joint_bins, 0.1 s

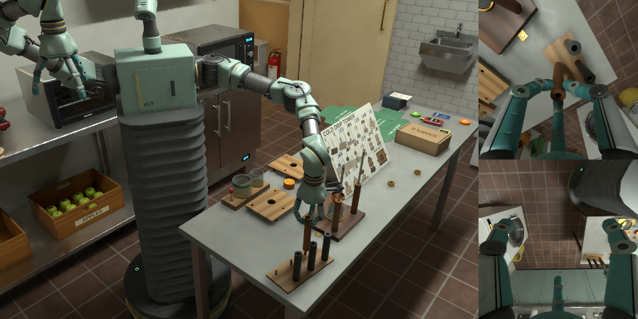R joints -29 134 68 100 -97 136 91, 365 -267 606, 0 0 -100, 0 100 0, 142, tips 0 -82 147, 71 41 147, -71 41 147. L joints 85 43 -105 61 -109 86 13, 594 395 162, 0 0 -100, 93 36 0, 18, tips 0 17 146, 14 -8 146, -15 -9 146. Torso joints 485. Base. Camera 1528 -109 1001, -83 24 -51, 28 96 -1

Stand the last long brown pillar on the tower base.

128 128 128 128 128 128 128 255 128 128 128 128 128 128 128 128 128 128 128 128 128 128 129 127 6 128 128 128 128 128 128 128 128 128 128 128 128 128
